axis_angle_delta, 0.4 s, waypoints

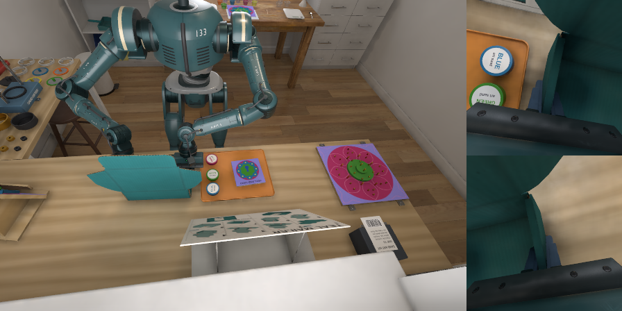R 511 -227 23, 45 0 -89, 0 -100 0, 9. L 505 3 25, 47 0 -88, 0 -100 0, 9. Base. Camera 929 102 774, -59 9 -80, 7 100 6

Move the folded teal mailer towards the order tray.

right position: 0.0 0.1 -0.4; rotation: -0.78 -0.63 0.00 0.5; gripper: 2.0
left position: -0.1 -0.2 0.0; rotation: -0.89 -0.20 -0.41 1.2; gripper: 3.7
base: 0.0 0.0 0.0
